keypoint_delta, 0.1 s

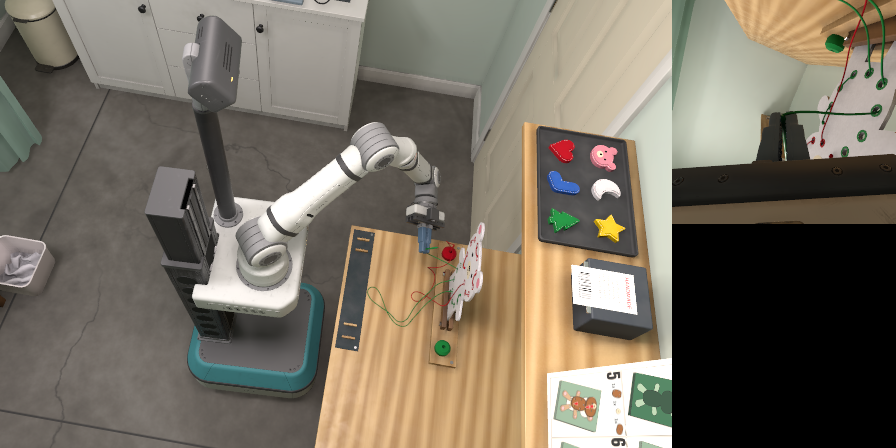R 352 1433 675, -8 16 -98, 89 45 0, 4. Base. Camera 1615, 6 89 46, 100 -7 0

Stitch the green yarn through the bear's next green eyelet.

R505503492511497499495504502 B500500500
